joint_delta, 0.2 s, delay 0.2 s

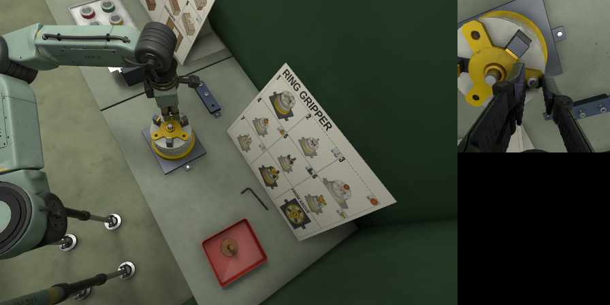R joints -84 103 69 113 -111 -104 159, 599 177 128, 0 0 -100, 22 97 0, 19. Torso joints 615. Base. Camera 537 -190 760, 24 27 -93, 90 -42 11

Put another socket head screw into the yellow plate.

R504510483483485488488500 B500500500
